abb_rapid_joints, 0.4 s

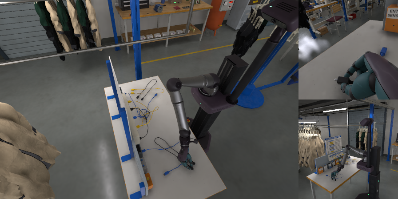R joints -4 76 39 102 -25 -27 20, 413 430 32, -30 65 -70, 91 42 0, 4, tips 15 32 124, 17 58 126, 7 45 63, -10 41 57, -22 41 52. Torso joints 764. Base. Camera 792 602 1087, -23 -61 -76, -94 34 1
MoveAbsJ [-3.9,76.3,39.0,102.3,-24.6,-27.2,20.4], vmax, fine, tool0;
g_MoveTo 3.9;
Set_thumb [15.1,32.4,124.1];
Set_index [16.5,57.9,125.6];
Set_middle [6.8,44.7,63.1];
Set_ring [-9.9,41.4,56.7];
Set_little [-21.7,41.2,51.6];
Set_torso [763.7];
Set_base [0.0,0.0,0.0];

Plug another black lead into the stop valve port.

MoveAbsJ [-3.8,76.1,39.1,102.4,-24.5,-27.0,20.4], vmax, fine, tool0;
g_MoveTo 0.0;
Set_thumb [18.1,48.5,119.1];
Set_index [18.8,41.6,119.5];
Set_middle [6.8,44.9,63.1];
Set_ring [-9.9,42.0,56.2];
Set_little [-21.3,41.3,51.4];
Set_base [0.2,0.1,0.0];
